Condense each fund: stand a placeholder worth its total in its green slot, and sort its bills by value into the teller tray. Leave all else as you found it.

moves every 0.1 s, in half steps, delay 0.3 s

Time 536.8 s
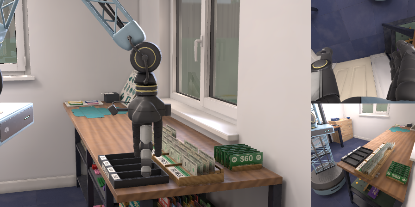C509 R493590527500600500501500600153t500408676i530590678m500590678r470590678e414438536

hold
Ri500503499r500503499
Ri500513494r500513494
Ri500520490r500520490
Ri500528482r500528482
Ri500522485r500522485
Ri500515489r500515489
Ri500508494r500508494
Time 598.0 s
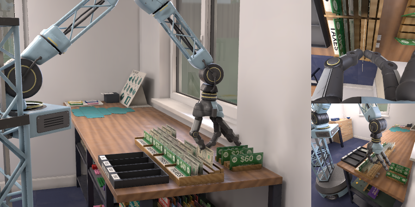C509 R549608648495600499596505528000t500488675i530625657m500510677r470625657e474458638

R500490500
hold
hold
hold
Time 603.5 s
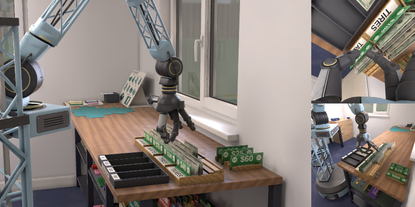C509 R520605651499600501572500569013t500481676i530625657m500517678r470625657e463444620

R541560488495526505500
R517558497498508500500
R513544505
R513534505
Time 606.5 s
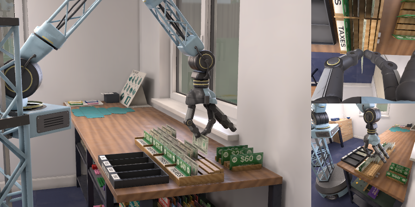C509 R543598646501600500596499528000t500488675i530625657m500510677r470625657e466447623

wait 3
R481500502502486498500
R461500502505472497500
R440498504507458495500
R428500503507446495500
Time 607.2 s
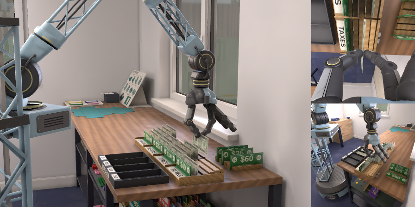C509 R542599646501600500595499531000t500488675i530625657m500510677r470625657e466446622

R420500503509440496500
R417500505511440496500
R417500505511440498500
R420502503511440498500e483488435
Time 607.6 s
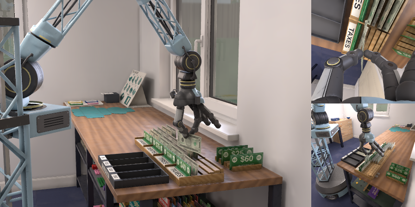C509 R527599648503600506577494564000t500488675i530625657m500510677r470625657e459440614

R420502503512440501500
R420500503512440502500
R419500505511440504500
R419502505511440504500
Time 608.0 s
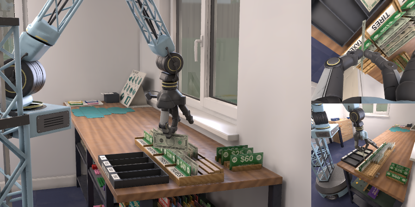C509 R512599649501599513546488588000t500488675i530625657m500510677r470625657e455437605

R421504506511442506500
R425512507509444506500
R434536513509452506500
R447562517507462506500
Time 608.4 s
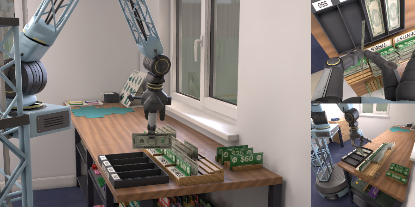C509 R494600650492598519504481598000t500488675i530625657m500510678r470625657e453437593

R468578518505478505500
R486582519503492503500
R492572519505500503500
R495558515509502504500
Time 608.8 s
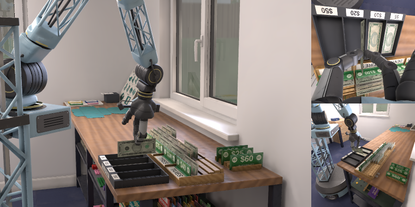C509 R481609653482596520473475593000t500488675i530625657m500510678r470625657e460442588

R499542504514502503500
R504532491516502503500
R509522477516500503500
R511516470514500503500
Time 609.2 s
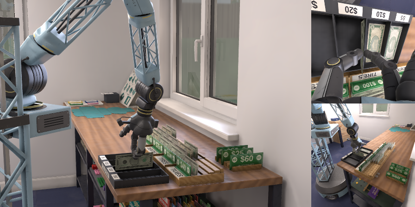C509 R480624657479594527473468591000t500488675i530625657m500510678r470625657e476458586

R507508477
R502502492504500501500
R500500502
hold
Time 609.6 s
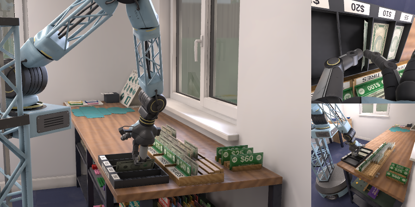C509 R481628652477591535473460588000t500488675i530625657m500510678r470625657e479466571

Rt500496501m500503501
Rt500492501m500508501
R500496498t500491501m500509501
R504474489498502498500t500495500m500505500
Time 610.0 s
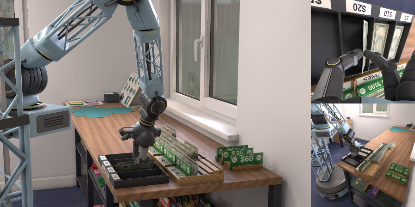C509 R481628652477591535473459587000t500488675i530625657m500510678r470625657e479467570

R507446479497502495500m500501500
R512426472492508490500e426424493
R518418471487516483500e411412504
R527424477483526482500e413412527
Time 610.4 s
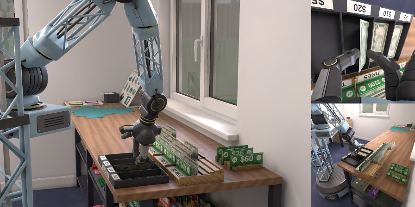C509 R482622650479591535473461588014t500481676i530625657m500518678r470625657e474461569

R540448484480540488500e436428562
R555470493481550494500e461448580
R564482497480554496500e482468576
R566490498482556500500e502486566
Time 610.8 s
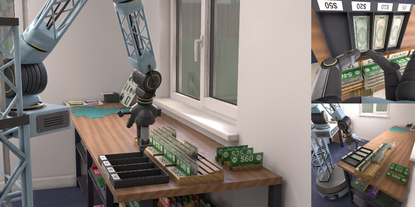C509 R487608645493596527484472595014t500481676i530625657m500517678r470625657e460447571

R565500501483558503500e517500555
R569504502483562505500e527510557
R575504502482566506500
R581504503481572510500
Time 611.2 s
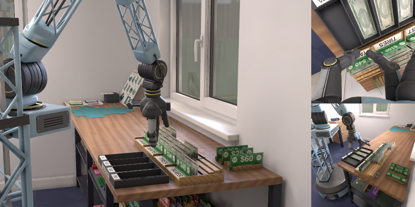C509 R500605643503599515523485596013t500481676i530625657m500517678r470625657e455440586

R587504502483578515500
R592508501484578517500
R590516501486576517500e566558534
R575532502491564514500e564564524
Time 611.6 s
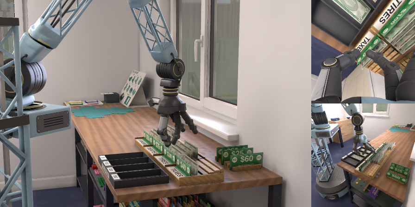C509 R517606643500600501568499573013t500481676i530625657m500517678r470625657e462443598

R545552499494538507500e554556517
R520560502498514502500
R512552502
R511540504
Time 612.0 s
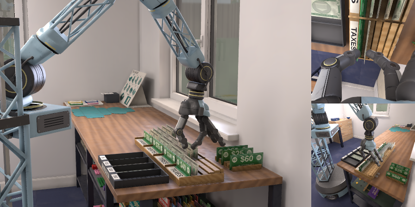C509 R534610643487599496594514530013t500481676i530625657m500517678r470625657e476455605

R507530504
R502524500
R500512500
hold
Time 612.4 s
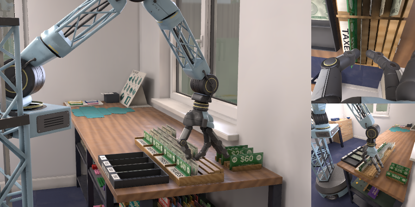C509 R537621644486599496595514527013t500481676i530625657m500517678r470625657e484464608

hold
hold
Rt500505500m500496499
R500500500
Rt500505500m500496500
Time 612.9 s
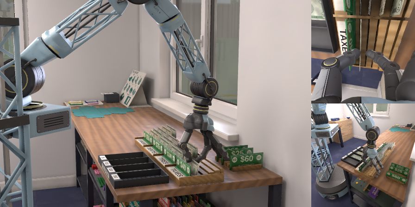C509 R537623644487599496595514528013t500481676i530625657m500517678r470625657e485465608

Rt500506499m500496499
Rm500496499
Rm500495499
hold
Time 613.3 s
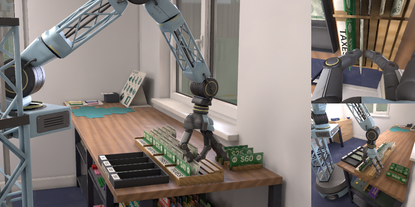C509 R537623644487599496595514528004t500486676i530625657m500513678r470625657e485465608

hold
hold
R500474500
R500444500501500496500
R500414502504500489500
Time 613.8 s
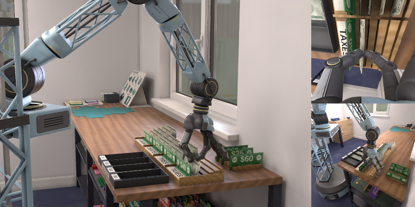C509 R537623644487599496595514528000t500488675i530625657m500510677r470625657e485465608

R500402502506500483500e432426482
R500412502505500485500
R500436502504500489500
R502468500501500494500
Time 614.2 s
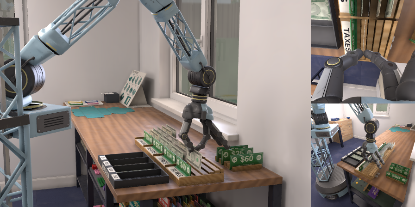C509 R537610644493600498596508528000t500488675i530625657m500510677r470625657e478457607

hold
hold
hold
hold
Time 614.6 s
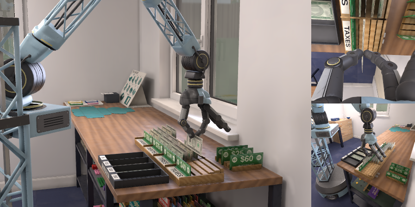C509 R537598644500600500596500528000t500488675i530625657m500510677r470625657e467447605

R478498516502486498500
R455500531505472497500
R431498547505456495500
R417500556508446493500
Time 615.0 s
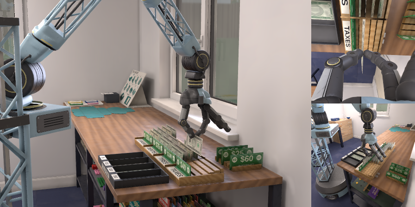C509 R536599645500600500595500532000t500488675i530625657m500510677r470625657e467446605

R407502562509442494500e474482486
R405500562511440496500e481488482
R407500562511440498500e490492481
R407500564512440501500e495498483
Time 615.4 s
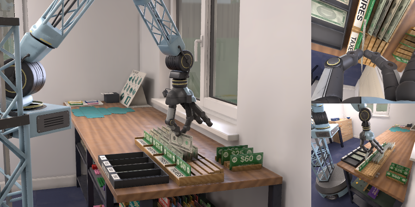C509 R519599657504600506577493564000t500488675i530625657m500510677r470625657e461441605

R407502564512438501500e504504480
R407500564512438502500
R409500565511440504500
R409502565511440504500
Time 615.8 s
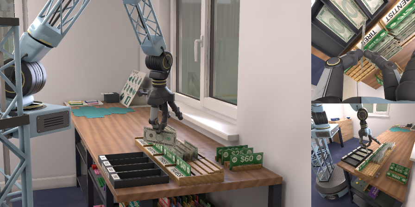C509 R502599669501599513546488588000t500488675i530625657m500510677r470625657e459440603

R409506565511440504500
R413512563509442506500
R426536558509452508500e564556516
R444560552509464506500e571566531
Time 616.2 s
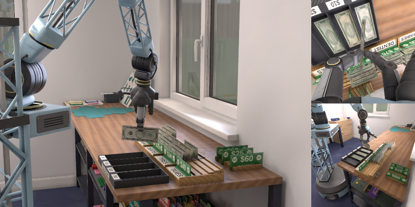C509 R482599684492598519503481598000t500488675i530625657m500510677r470625657e462442601

R468578536505480505500
R484580525503494503500
R492572519508500502500
R493558515512502502500
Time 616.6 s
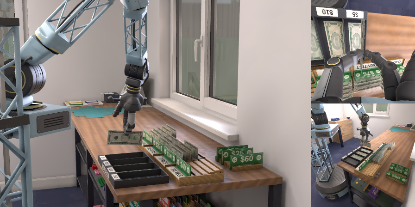C509 R468609695482596520473475593000t500488675i530625657m500510678r470625657e473452606

R497544503513502505500
R504534491515500505500
R509524477516500503500
R511516470514500503500
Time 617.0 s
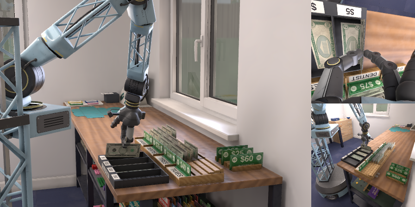C509 R466623699479595525472470591000t500488675i530625657m500510678r470625657e483463614

R507508479508500502500
hold
hold
hold
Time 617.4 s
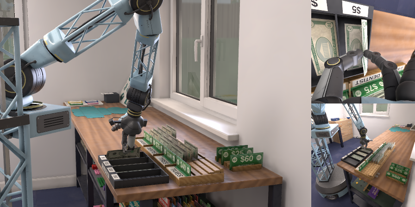C509 R468628694477591535473459587000t500488675i530625657m500510678r470625657e490472602

hold
hold
Rt500497501m500503501
R500496498t500492501m500508501
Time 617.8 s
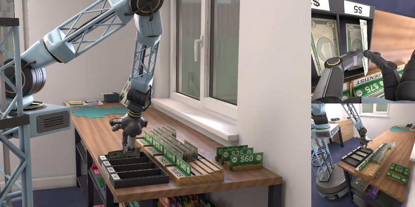C509 R468628694477591535473459587000t500488675i530625657m500510678r470625657e490472602

R505472487498502498500t500491501m500509501
R509444477497504495500t500494500m500505500
R514426472494508491500t500498500e443428468
R522422474489514485500m500499500e428418481
R533424478483524482500t500501500e420414500
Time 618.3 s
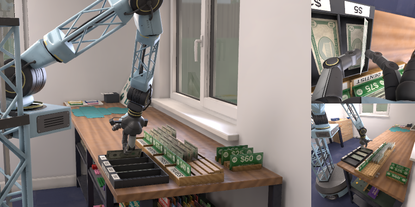C509 R468626693477591535474460588010t500483676i530625657m500516678r470625657e488470600

R564440485478544487500
R598460492475566493500
R618478502474578499500
R625490506475582503500e494496578
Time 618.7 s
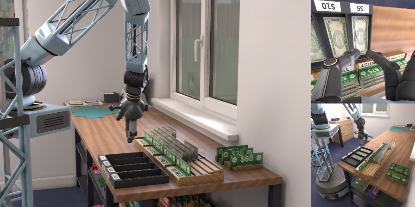C509 R473610688490595529480469593014t500480676i530625657m500517678r470625657e474453597

R629496507478584508500e521520564
R632498505479584510500e535536556
R632498505481584512500e547548551
R629502507483584515500e554560544
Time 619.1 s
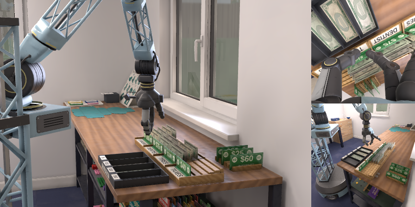C509 R500604686503599511539489591013t500481676i530625657m500517678r470625657e468447613

R622514505486578516500e561572539
R605528504489566514500e560576533
R567546502494542509500
R530560502
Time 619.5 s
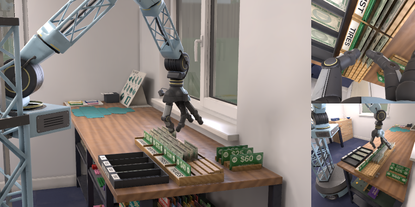C509 R524603687496600499582504558013t500481676i530625657m500517678r470625657e476455620

R516554503500502498500
R515538505
R514530503
R508526502
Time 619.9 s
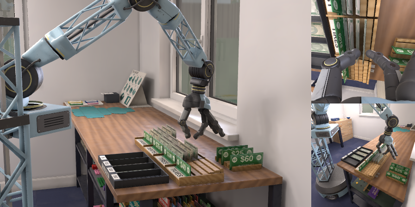C509 R540611687487599496595513528013t500481676i530625657m500517678r470625657e487470626

R502518502
hold
hold
hold
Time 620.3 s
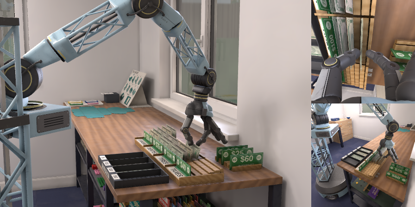C509 R542619688488599496595512528013t500481676i530625657m500517678r470625657e490475628

hold
Rt500506499m500496499
hold
Rt500506499m500496499
Rt500505499m500496499
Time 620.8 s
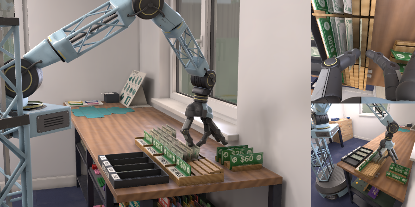C509 R543619688489599497595512528013t500481676i530625657m500517678r470625657e490475628

Rt500503500m500496500
Rm500496499
hold
hold
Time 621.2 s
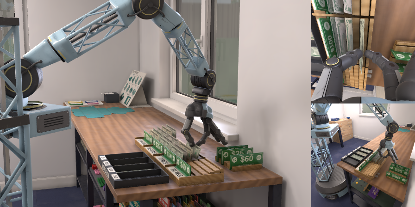C509 R542619688489599497595512528001t500488675i530625657m500512677r470625657e490475628

hold
R500476500
R500452500500500498500
R500428502504500491500e467448483
R502418502505500485500e455436480
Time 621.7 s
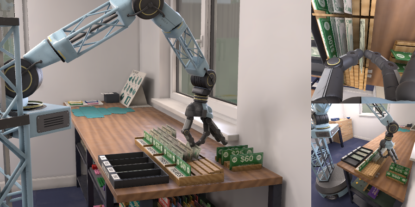C509 R542619688488599497595512528000t500488675i530625657m500511677r470625657e490475628

R502426502503500484500e456440487
R500446502502500488500e467456493
R502472502e482478496
R502490500
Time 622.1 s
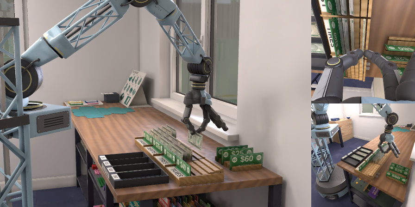C509 R543603689496600499596504528000t500488675i530625657m500511677r470625657e483465625

hold
hold
hold
R482500488502488498500
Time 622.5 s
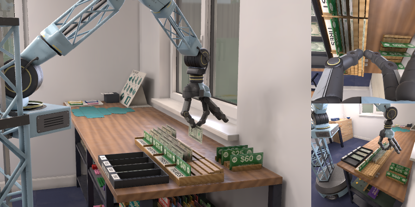C509 R543598689500600500596500528000t500488675i530625657m500511677r470625657e478459624

R460500475505472497500
R441500461507456495500
R428500454508448493500
R421502449509442496500
R419500448511440496500e473472417
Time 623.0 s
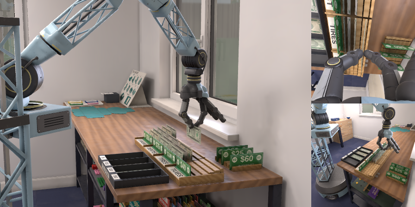C509 R539598687501600501593499537000t500488675i530625657m500511677r470625657e477457621

R421500447511440498500e478480412
R421500447510440500500e480488410
R423500449510440500500e483496406
R425502449510442502500e487504405
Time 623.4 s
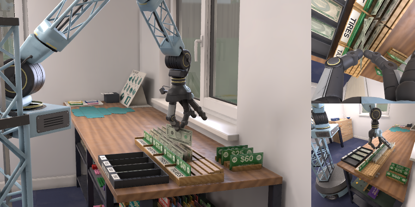C509 R523599677503600509569491572000t500488675i530625657m500511677r470625657e469448607

R425500449509444504500e492512402
R427502450509442504500
R427504450509442504500
R426510452509442506500
